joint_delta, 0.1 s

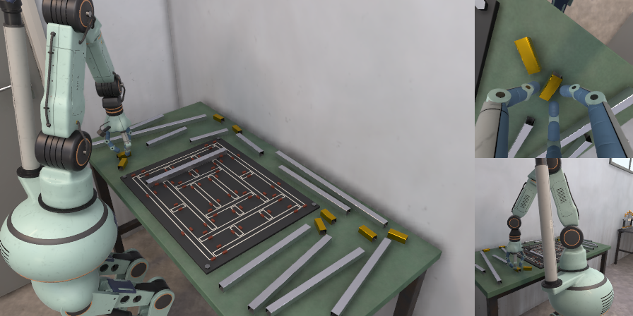R joints -42 5 142 -17 26 -33, 194 197 25, 0 0 -100, -1 100 0, 33, tips 0 -34 147, 17 10 147, -17 10 147. Torso joints 180. Base. Camera -239 -1112 844, 49 67 -56, 79 -61 -3

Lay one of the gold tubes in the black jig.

R503518504486478513499t500500500i500500500m500500500 B500500500
